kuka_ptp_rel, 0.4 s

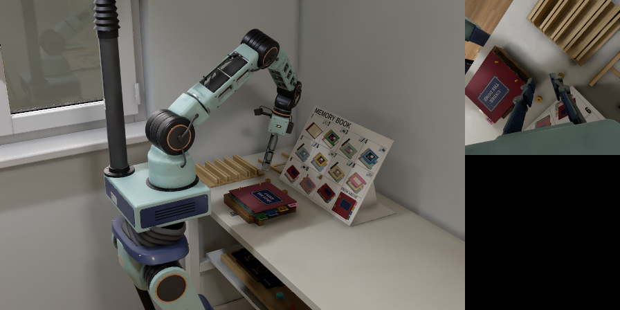R joints -4 54 29 82 -15 61 -113, 491 243 97, -27 7 -96, 54 83 -9, 40. Torso joints 399. Base. Camera -582 -1499 954, 44 82 -37, 88 -48 -1

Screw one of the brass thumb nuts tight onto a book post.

PTP_REL {A1 -7.61, A2 -2.32, A3 -1.99, A4 2.33, A5 -10.80, A6 -8.86, A7 -1.74}
